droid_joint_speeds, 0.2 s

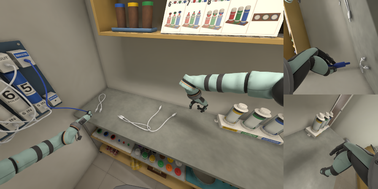R joints 103 45 -109 80 -124 115 -59, 528 -253 1094, 13 1 -99, -29 -96 -5, 32, tips 13 9 105, 13 70 105, 6 37 62. L joints 5 64 -33 85 -96 -36 120, 508 475 970, 86 43 -28, -51 74 -44, 1, tips 11 -31 104, 18 -47 106, 3 -42 104. Torso joints 363. Base. Head 8 36. Camera 94 14 1508, 79 11 -61, 14 -99 0

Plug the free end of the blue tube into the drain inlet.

[0.00, 0.00, 0.00, 0.00, 0.00, 0.00, 0.00, 0.59, 0.000, 0.000, 0.000, 0.000, 0.000, 0.000, 0.000, 0.000, 0.000, 0.00, 0.00, 0.00, 0.00, 0.00, 0.00, 0.00, 1.00, 0.000, 0.000, 0.000, -0.002, 0.009, 0.002, 0.003, 0.006, 0.002, 0.000, 0.000, 0.000, 0.00, 0.00, 0.00]
